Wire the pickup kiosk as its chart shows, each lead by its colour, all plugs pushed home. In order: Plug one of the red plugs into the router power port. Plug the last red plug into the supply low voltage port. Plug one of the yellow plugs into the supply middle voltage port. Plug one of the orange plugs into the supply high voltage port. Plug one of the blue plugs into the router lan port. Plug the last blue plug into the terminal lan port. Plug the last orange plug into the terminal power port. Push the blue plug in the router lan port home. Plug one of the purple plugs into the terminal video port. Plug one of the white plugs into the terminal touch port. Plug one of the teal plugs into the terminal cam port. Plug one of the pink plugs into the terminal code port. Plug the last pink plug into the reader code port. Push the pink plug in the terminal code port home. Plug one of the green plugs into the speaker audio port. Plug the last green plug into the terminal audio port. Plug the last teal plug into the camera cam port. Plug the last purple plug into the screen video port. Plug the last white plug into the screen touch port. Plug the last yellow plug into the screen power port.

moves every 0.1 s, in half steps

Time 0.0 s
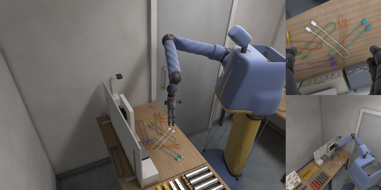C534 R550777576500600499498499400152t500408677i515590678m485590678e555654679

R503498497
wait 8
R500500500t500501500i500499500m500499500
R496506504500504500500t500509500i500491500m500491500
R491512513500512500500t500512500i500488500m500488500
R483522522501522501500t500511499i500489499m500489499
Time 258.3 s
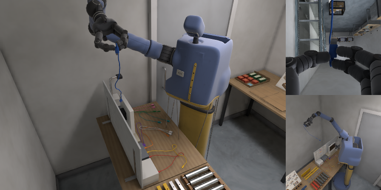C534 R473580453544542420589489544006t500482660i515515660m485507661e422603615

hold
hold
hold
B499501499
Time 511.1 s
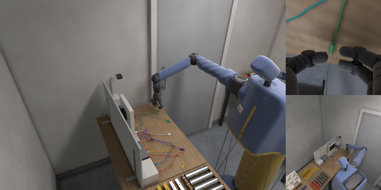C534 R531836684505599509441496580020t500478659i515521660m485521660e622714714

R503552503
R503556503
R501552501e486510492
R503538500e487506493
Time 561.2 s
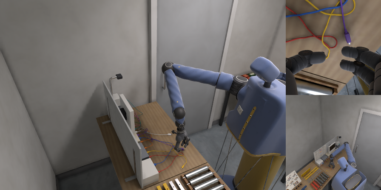C534 R572832538511599494569496572029t500473658i515525660m485525660e552700641

R503496541500438497500
R503498544501442499500
R502496542500450500500
R503496532500464500500
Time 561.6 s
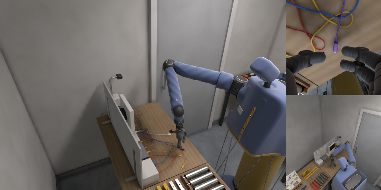C534 R572831549514599499530496595029t500473658i515525660m485525660e555697645

R504498522500478500500
hold
R501498501
R501498499503500500500
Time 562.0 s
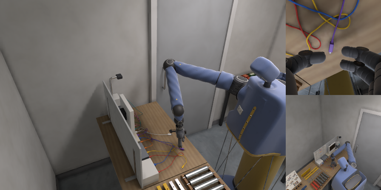C534 R572832551514599500524496597029t500473658i515525660m485525660e556697647

hold
R503496497500500500500
R504498498t500505500i500496500m500496500
R503506497499500504500t500506500i500495500m500495500
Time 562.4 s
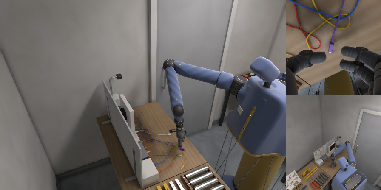C534 R572832551514599501524496597024t500476658i515523660m485523660e556697647

R503516494496502507500i500495500m500495500
R504530490493508513500t500503500i500495500m500495500e504526517
R502540489491510519500i500496500e504534517
R502544489491508519500t500502500e504540520
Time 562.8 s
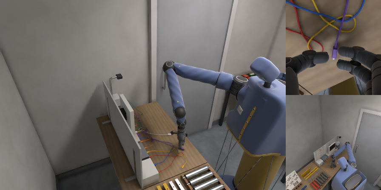C534 R572838550505600496528502596016t500480658i515518660m485518660e555702648

R504540493493506513500t500500499e503542514
R504532496496504507500t500504498i500496498m500496498e503532511
R501520499t500501500i500499500m500499500
R503506503t500503499i500497499m500497499
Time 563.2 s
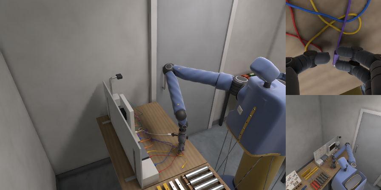C534 R572845549499600493530507595010t500482657i515515659m485514658e555708648

R505502507t500500501i500502501m500502502
R506502508m500503503
R506500508i500502501m500505504
R506500508m500506505
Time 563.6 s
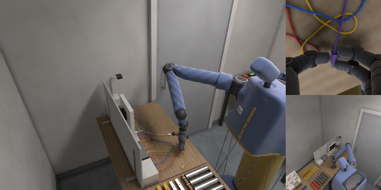C534 R573845551499600493530507595010t500483658i515516660m485514658e556708650

R506500508m500506505
R506502508m500506505
R506504508
R506502508m500499499
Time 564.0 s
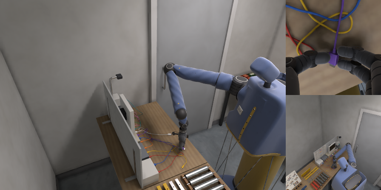C534 R574846553499600493530507595013t500482658i515516660m485519662e558709653

R507500510
R507500510m500497498
R507500510501500499500
R505500510510500495500
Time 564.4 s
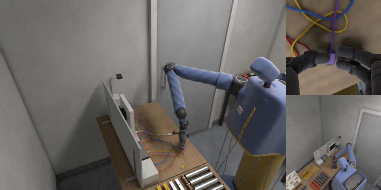C534 R575847556500600494530506595012t500482658i515516660m485517660e559709655

R503500508520500494500
R501498501524500492500
R501496499522500493500e467482424
R501496499515500495500t500499501
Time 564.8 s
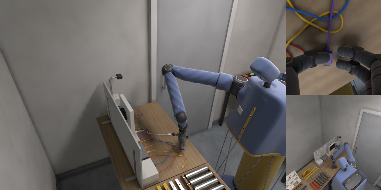C534 R575847556505600508530491595011t500482658i515516660m485516660e552706642

hold
hold
R501500496
R500500489t500501499i500498499m500498499
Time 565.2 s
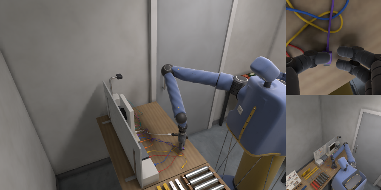C534 R575847556506599509530489595011t500483658i515516660m485516660e551705639

R498500482t500503498i500497498m500496498
R498500482499500501500t500505498i500495498m500495498
R500500489489498498500m500496498
R501500496477498495500t500498502i500501501m500502501
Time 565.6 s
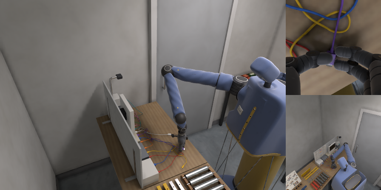C534 R574847553506600507530492595003t500487656i515512658m485512658e551706639

R503500503472498496500i500503502
R503500503470496497500
R501500499480498498500t500498502
Rt500498502
